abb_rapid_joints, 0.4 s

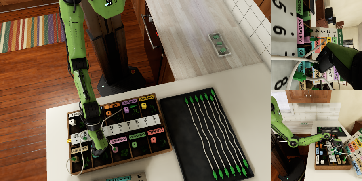R joints 29 20 73 -52 -35, 670 -405 1042, 23 -65 -73, 95 32 1, 0, tips 16 38 123, 16 55 126, 7 45 63, -10 43 56. Torso joints 875. Base. Camera 862 -262 1934, -39 19 -90, 49 87 -2
MoveAbsJ [29.2,20.2,73.5,-51.5,-35.3], vmax, fine, tool0;
g_MoveTo 0.0;
Set_thumb [16.1,38.1,123.0];
Set_index [16.3,55.3,125.7];
Set_middle [6.7,44.9,63.1];
Set_ring [-9.9,43.4,55.9];
Set_torso [875.3];
Set_base [0.0,0.0,0.0];

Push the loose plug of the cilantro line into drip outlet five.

MoveAbsJ [28.9,20.0,73.3,-51.5,-35.2], vmax, fine, tool0;
g_MoveTo 0.3;
Set_thumb [19.1,65.4,110.1];
Set_index [23.1,23.4,108.9];
Set_middle [6.6,44.9,62.9];
Set_ring [-9.9,43.5,56.1];
